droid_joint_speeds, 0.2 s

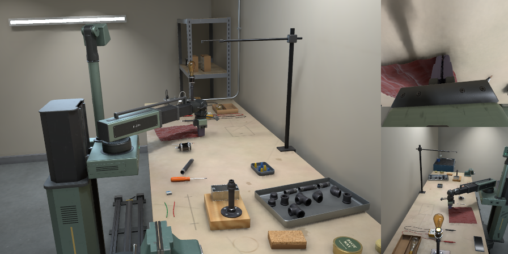R joints -38 115 91 0 -90 31, 527 375 18, 0 0 -100, 12 -99 0, 2. Torso joints 631. Base. Camera 237 -1675 705, 10 95 -30, 99 -12 -3

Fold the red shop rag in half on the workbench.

[-0.11, 0.001, 0.002, -0.33, -0.02, 0.11, 1.00, 0.000, 0.000, 0.000, 0.00]
